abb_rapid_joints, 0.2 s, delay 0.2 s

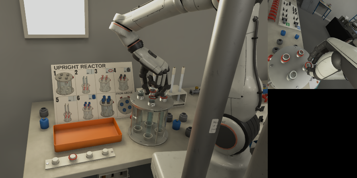R joints -37 6 110 -60 121 112, 398 148 251, 0 -1 -100, -39 -92 1, 21, tips 22 44 177, 34 87 178, 9 87 178, -14 57 94, -30 55 84. Torso joints 494. Base. Camera -405 374 642, 89 -16 -42, -15 -99 7
MoveAbsJ [-37.4,5.9,109.5,-59.6,120.7,111.9], vmax, fine, tool0;
g_MoveTo 21.4;
Set_thumb [21.6,44.4,176.5];
Set_index [34.0,87.3,178.0];
Set_middle [8.8,87.0,178.1];
Set_ring [-14.1,57.1,93.7];
Set_little [-30.2,55.2,84.5];
Set_torso [493.9];
Set_base [0.0,0.0,0.0];

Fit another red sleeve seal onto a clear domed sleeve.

MoveAbsJ [-37.4,6.0,109.6,-59.4,120.5,112.1], vmax, fine, tool0;
g_MoveTo 8.0;
Set_thumb [21.7,51.0,176.6];
Set_index [34.0,79.1,178.1];
Set_middle [8.8,79.3,178.1];
Set_ring [-14.3,57.2,93.9];
Set_little [-29.8,55.2,84.5];
